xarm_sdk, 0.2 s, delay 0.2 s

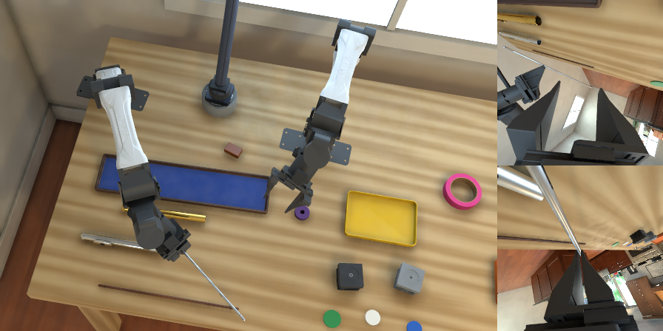R 484 41 95, 19 63 -76, -82 52 23, 5. L 317 232 137, 72 -34 -61, 26 94 -22, 60. Camera 911 216 1466, -45 -5 -89, -25 97 7
right.set_servo_cartesian([484.0, 41.1, 95.1, 162.9, 37.7, -133.2])
right.set_gripper_position(51)
left.set_servo_cartesian([317.3, 232.3, 137.3, -160.1, 49.6, -180.0])
left.set_gripper_position(681)

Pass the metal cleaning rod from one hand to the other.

right.set_servo_cartesian([456.7, 47.5, 118.2, 147.3, 34.4, -162.0])
right.set_gripper_position(0)
left.set_servo_cartesian([323.2, 193.5, 148.4, -146.1, 33.6, -176.2])
left.set_gripper_position(636)
